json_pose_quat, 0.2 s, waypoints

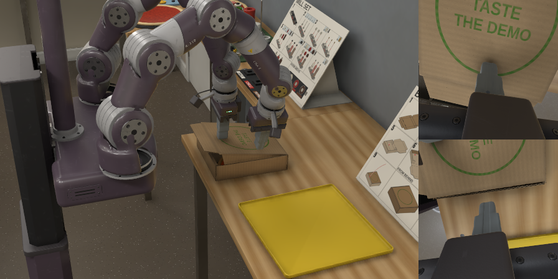R 444 -42 1059, -6 33 -94, 100 1 -6, 0. L 378 81 1034, 0 12 -99, -3 -99 -12, 0. Base. Camera -118 -1418 1896, 25 84 -49, 96 -30 -1
{"right": {"position": [0.444, -0.042, 1.059], "rotation": [0.141, -0.698, -0.696, -0.099], "gripper": 0.000}, "left": {"position": [0.378, 0.081, 1.034], "rotation": [0.062, -0.998, 0.014, 0.003], "gripper": 0.000}, "base": [0.000, 0.000, 0.000]}

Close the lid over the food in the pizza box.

{"right": {"position": [0.487, -0.010, 1.054], "rotation": [0.082, -0.708, -0.696, -0.088]}, "left": {"position": [0.378, 0.081, 1.035], "rotation": [0.061, -0.998, 0.014, 0.002]}}
